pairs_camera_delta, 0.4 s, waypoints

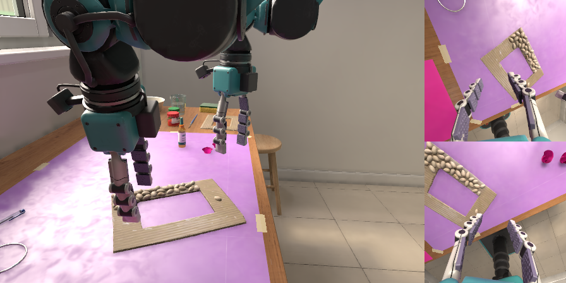R 44 -1 627, -2 94 35, 69 -24 68, 60. L -113 77 424, 0 79 61, 7 -61 79, 60. Camera 334, 2 -94 -35

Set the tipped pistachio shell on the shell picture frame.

done
